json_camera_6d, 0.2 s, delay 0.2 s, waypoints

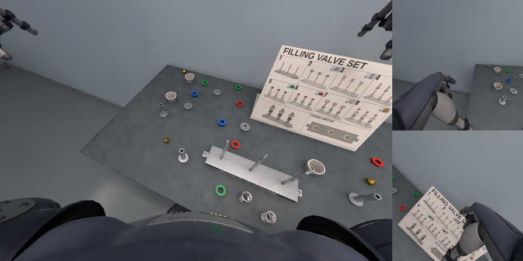R 426 -213 321, 0 56 83, 23 -81 54, 72, tips 15 -12 123, 15 106 124, 6 43 74, -10 40 66, -21 39 60. L -410 -208 311, 42 43 80, 17 83 -53, 72, tips 15 12 123, 15 -105 124, 6 -44 75, -10 -40 67, -21 -38 60. Base. Camera 503, 0 -55 -83
{"right": {"position": [0.426, -0.213, 0.321], "rotation": [-0.974, -0.188, 0.125, 0.226, -0.808, 0.544], "gripper": 0.072, "thumb": [0.015, -0.012, 0.123], "index": [0.015, 0.106, 0.124], "middle": [0.006, 0.043, 0.074], "ring": [-0.010, 0.040, 0.066], "little": [-0.021, 0.039, 0.060]}, "left": {"position": [-0.410, -0.208, 0.311], "rotation": [0.890, -0.359, -0.280, 0.167, 0.830, -0.533], "gripper": 0.072, "thumb": [0.015, 0.012, 0.123], "index": [0.015, -0.105, 0.124], "middle": [0.006, -0.044, 0.075], "ring": [-0.010, -0.040, 0.067], "little": [-0.021, -0.038, 0.060]}, "base": [0.000, 0.000, 0.000]}

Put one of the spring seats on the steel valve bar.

{"right": {"position": [0.426, -0.214, 0.322], "rotation": [-0.975, -0.186, 0.124, 0.223, -0.814, 0.536], "gripper": 0.072, "thumb": [0.015, -0.012, 0.123], "index": [0.016, 0.106, 0.124], "middle": [0.006, 0.043, 0.074], "ring": [-0.010, 0.040, 0.066], "little": [-0.021, 0.039, 0.060]}, "left": {"position": [-0.370, -0.210, 0.364], "rotation": [0.808, -0.408, -0.425, 0.115, 0.817, -0.566], "gripper": 0.072, "thumb": [0.015, 0.012, 0.123], "index": [0.015, -0.106, 0.124], "middle": [0.006, -0.044, 0.074], "ring": [-0.010, -0.040, 0.067], "little": [-0.021, -0.039, 0.061]}, "base": [0.000, 0.000, 0.000]}
